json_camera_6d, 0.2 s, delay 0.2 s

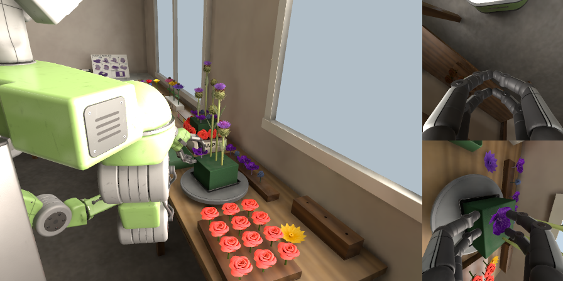R -63 53 1145, 58 52 63, 64 -77 6, 45, tips 19 -29 146, 18 32 147, -18 30 147, -18 -30 147. L -237 401 1128, 19 88 43, -88 -4 47, 0, tips 18 7 146, 18 -6 146, -18 -7 146, -18 6 146. Base. Camera 1530, 4 -92 -40
{"right": {"position": [-0.063, 0.053, 1.145], "rotation": [-0.510, -0.366, 0.778, 0.637, -0.769, 0.057], "gripper": 0.045, "thumb": [0.019, -0.029, 0.146], "index": [0.018, 0.032, 0.147], "middle": [-0.018, 0.030, 0.147], "ring": [-0.018, -0.030, 0.147]}, "left": {"position": [-0.237, 0.401, 1.128], "rotation": [-0.433, 0.465, -0.772, -0.882, -0.042, 0.469], "gripper": 0.000, "thumb": [0.018, 0.007, 0.146], "index": [0.018, -0.006, 0.146], "middle": [-0.018, -0.007, 0.146], "ring": [-0.018, 0.006, 0.146]}, "base": [0.000, 0.000, 0.000]}

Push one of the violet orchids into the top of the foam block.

{"right": {"position": [-0.062, 0.056, 1.146], "rotation": [-0.511, -0.361, 0.780, 0.637, -0.768, 0.061], "gripper": 0.029, "thumb": [0.019, -0.030, 0.147], "index": [0.018, 0.024, 0.146], "middle": [-0.018, 0.030, 0.147], "ring": [-0.018, -0.029, 0.147]}, "left": {"position": [-0.237, 0.401, 1.129], "rotation": [-0.433, 0.465, -0.773, -0.882, -0.041, 0.469], "gripper": 0.000, "thumb": [0.018, 0.005, 0.145], "index": [0.018, -0.003, 0.145], "middle": [-0.018, -0.003, 0.144], "ring": [-0.018, 0.003, 0.144]}, "base": [0.000, 0.000, 0.000]}
